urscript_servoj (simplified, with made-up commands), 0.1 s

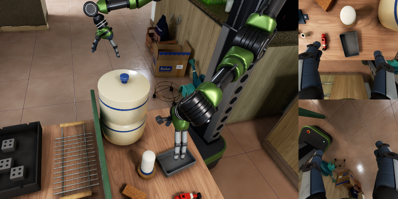R joints 14 38 40 21 -113 33, 605 -314 187, 0 0 -100, 70 -71 0, 126, tips 0 -75 146, 12 74 147, -12 74 147. L joints 22 35 49 32 -108 53, 607 369 201, 3 0 -100, -31 -95 -1, 126, tips 0 75 145, 12 -74 147, -12 -74 147. Torso joints 845. Base. Camera 968 705 806, -42 -61 -67, -87 49 10
right: servoj([0.2479, 0.6674, 0.7050, 0.3720, -1.9661, 0.5843])
right: rq_move(0)
right: set_thumb([0.000, -0.075, 0.146])
right: set_index([0.012, 0.074, 0.147])
right: set_middle([-0.012, 0.074, 0.147])
left: servoj([0.3783, 0.6086, 0.8524, 0.5544, -1.8803, 0.9201])
left: rq_move(0)
left: set_thumb([0.000, 0.075, 0.145])
left: set_index([0.012, -0.074, 0.147])
left: set_middle([-0.012, -0.074, 0.147])
set_torso([0.845])
set_base([0.000, 0.000, 0.0000])

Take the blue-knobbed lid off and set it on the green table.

right: servoj([0.2481, 0.6706, 0.6977, 0.3710, -1.9632, 0.5830])
left: servoj([0.3777, 0.6091, 0.8513, 0.5546, -1.8792, 0.9202])
set_base([-0.002, 0.051, -0.0815])
